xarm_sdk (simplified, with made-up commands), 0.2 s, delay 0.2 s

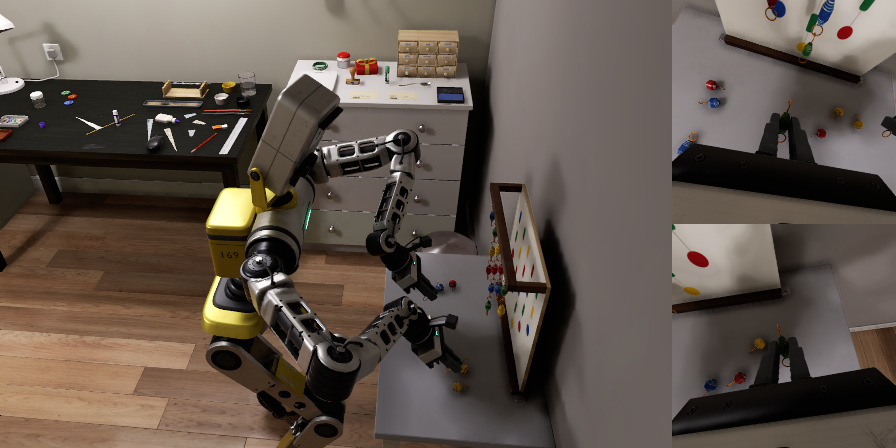R 483 -214 98, 65 0 -76, 7 -100 6, 14. L 430 -5 125, 65 -1 -76, 2 -100 3, 14. Base. Camera 333 -1134 1205, -10 79 -61, 99 11 -3
right.set_servo_cartesian([483.2, -213.5, 98.4, 175.8, -40.1, 6.4])
right.set_gripper_position(109)
left.set_servo_cartesian([429.6, -5.1, 124.6, 177.6, -40.4, 3.0])
left.set_gripper_position(109)
base.move(0.0, 0.0, 0.0)

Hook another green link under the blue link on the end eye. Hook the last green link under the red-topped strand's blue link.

right.set_servo_cartesian([502.3, -171.2, 125.4, 175.0, -57.8, 6.0])
right.set_gripper_position(74)
left.set_servo_cartesian([467.4, 36.8, 163.9, 178.1, -57.5, 2.2])
left.set_gripper_position(74)
base.move(-0.2, 0.0, 0.0)
